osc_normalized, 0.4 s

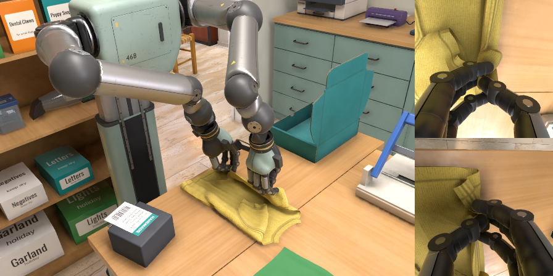R 449 44 42, 6 37 -93, -9 93 36, 0, tips 0 -4 145, 23 -5 143, 0 12 150, -23 -5 143. L 621 31 68, 0 18 -98, -6 98 18, 0, tips 0 2 143, 23 2 143, 0 -13 148, -23 3 143. Base. Camera 1128 -559 706, -67 52 -52, 65 76 -7

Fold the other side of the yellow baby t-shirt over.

[-0.004, -0.057, -0.023, 0.151, -0.039, 0.016, 1.00, 0.000, 0.000, 0.000, 0.000, 0.000, 0.000, 0.000, 0.000, 0.000, 0.000, 0.000, 0.000, 0.002, -0.086, -0.089, 0.022, 0.002, 0.001, 0.99, 0.000, 0.000, 0.000, 0.000, 0.000, 0.000, 0.000, 0.000, 0.000, 0.000, 0.000, 0.000, 0.000, 0.000, 0.000]
